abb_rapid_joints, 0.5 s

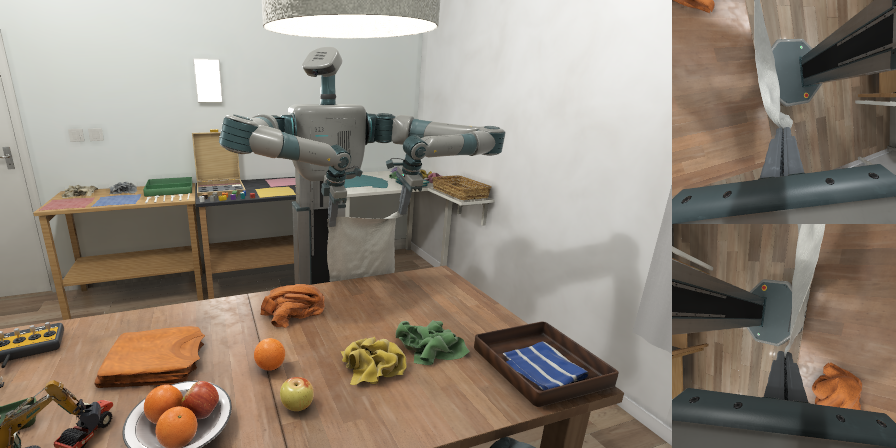R joints 96 24 -108 131 100 -71 11, 345 -66 239, -27 0 -96, 96 2 -27, 2. L joints 85 51 -91 139 100 -90 -2, 343 217 262, -27 -1 -96, -96 -1 27, 2. Torso joints 783. Base. Camera 1727 -461 712, -91 27 -32, 28 96 0
T_ROB_R: MoveAbsJ [96.2,24.1,-107.9,130.8,100.1,-70.9,11.0], vmax, fine, tool0;
T_ROB_R: g_MoveTo 1.8;
T_ROB_L: MoveAbsJ [84.9,51.1,-91.0,138.6,99.8,-89.6,-1.8], vmax, fine, tool0;
T_ROB_L: g_MoveTo 1.7;
Set_torso [782.9];
Set_base [0.0,0.0,0.0];

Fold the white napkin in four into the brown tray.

T_ROB_R: MoveAbsJ [95.9,24.2,-109.5,125.5,93.2,-71.6,7.6], vmax, fine, tool0;
T_ROB_R: g_MoveTo 0.0;
T_ROB_L: MoveAbsJ [84.3,50.2,-91.9,132.7,90.9,-88.6,-6.8], vmax, fine, tool0;
T_ROB_L: g_MoveTo 0.0;
Set_torso [785.2];
Set_base [-0.1,0.0,0.0];
